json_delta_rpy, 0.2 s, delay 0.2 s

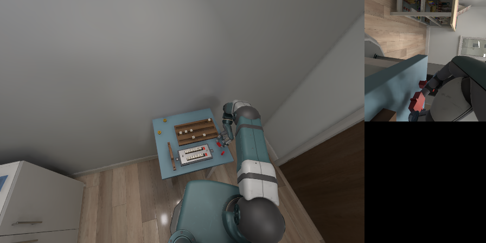R 468 53 26, -56 48 -67, -67 -74 4, 17, tips 14 24 124, 15 67 125, 7 44 64. Base. Head 14 56. Camera 9 191 899, 54 14 -83, 25 -97 0

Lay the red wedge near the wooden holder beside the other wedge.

{"arm": {"position": {"x": 0.2, "y": 0.0, "z": -4.1}, "grip": 0.03}}
